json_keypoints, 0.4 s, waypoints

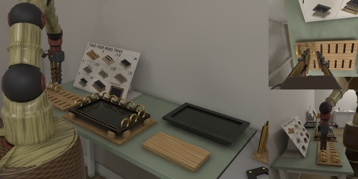R 482 564 75, 0 5 -100, 7 -100 -5, 24. Base. Camera -325 -807 635, 68 63 -37, 69 -73 2
{"arm": {"points": [482.7, 557.2, 195.0, 480.8, 585.6, 76.3, 483.7, 541.5, 74.0]}, "base": [0.0, 0.0, 0.000]}

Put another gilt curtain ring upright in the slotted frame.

{"arm": {"points": [481.8, 557.7, 158.1, 480.9, 582.1, 39.3, 483.3, 546.0, 37.4]}}
